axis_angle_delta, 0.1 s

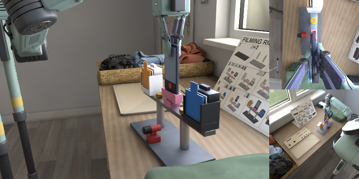R 645 -306 275, 1 1 -100, 99 16 1, 7. Base. Camera 417 -961 376, 17 94 -29, 98 -20 -5

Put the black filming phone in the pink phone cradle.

position: -0.1 -0.1 -0.5; gripper: 0.0
base: 0.0 0.0 0.0
